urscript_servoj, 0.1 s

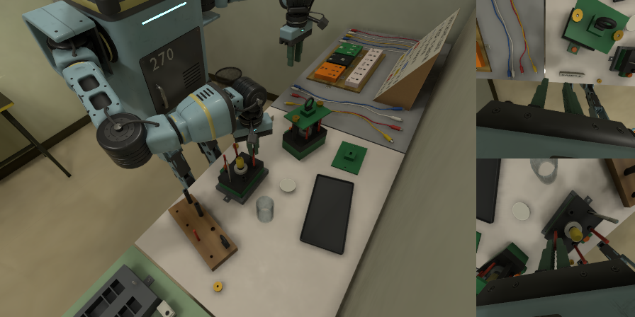R joints 81 22 -84 94 75 -90 110, 438 -71 156, 0 -1 -100, -63 -78 0, 6. L joints 89 57 -74 118 90 -100 50, 386 269 282, 1 0 -100, -17 -99 0, 29. Torso joints 518. Base. Camera 766 -492 731, -45 48 -75, 80 60 -10
servoj([1.4103, 0.3902, -1.4745, 1.6446, 1.3006, -1.5795, 1.9200]) # right
rq_move(241) # right
servoj([1.5501, 1.0013, -1.2909, 2.0585, 1.5690, -1.7383, 0.8795]) # left
rq_move(188) # left
set_torso([0.518])
set_base([0.000, 0.000, 0.0000])

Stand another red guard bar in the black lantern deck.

servoj([1.3963, 0.3899, -1.4835, 1.6431, 1.2784, -1.5640, 1.9208]) # right
rq_move(244) # right
set_base([0.000, 0.000, -0.0001])
